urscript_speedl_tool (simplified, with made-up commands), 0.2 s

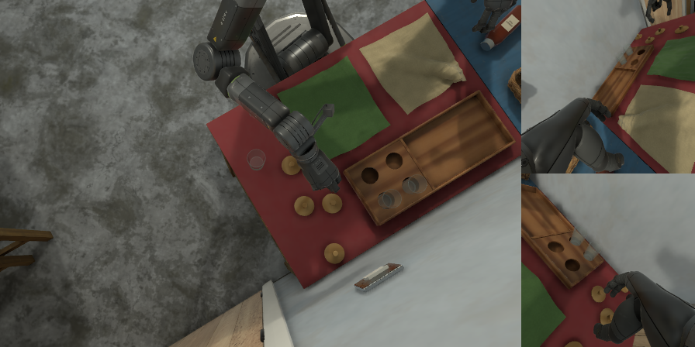R 159 1150 188, 0 100 0, 71 0 -71, 56, tips 15 11 125, 24 82 125, 6 83 125, -10 40 66, -21 39 60. L 572 1080 606, 0 100 0, -6 0 100, 68, tips 15 -6 124, 24 -88 125, 6 -88 125, -10 -40 67, -21 -39 60. Base. Camera 2057, 0 99 16, 100 0 0

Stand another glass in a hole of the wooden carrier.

right: speedl(in_tool([-0.113, -0.209, 0.000, 0.00, -0.01, 0.21]), a=5)
right: rq_move(106)
right: set_thumb([0.000, 0.000, 0.000])
right: set_index([0.000, 0.000, 0.000])
right: set_middle([0.000, 0.000, 0.000])
right: set_ring([0.000, 0.000, 0.000])
right: set_little([0.000, 0.000, 0.000])
left: speedl(in_tool([0.002, 0.001, -0.001, 0.00, 0.00, 0.00]), a=5)
left: rq_move(74)
left: set_thumb([0.000, 0.000, 0.000])
left: set_index([0.000, 0.000, 0.000])
left: set_middle([0.000, 0.000, 0.000])
left: set_ring([0.000, 0.000, 0.000])
left: set_little([0.000, 0.000, 0.000])
set_base([0.000, 0.000, 0.00])
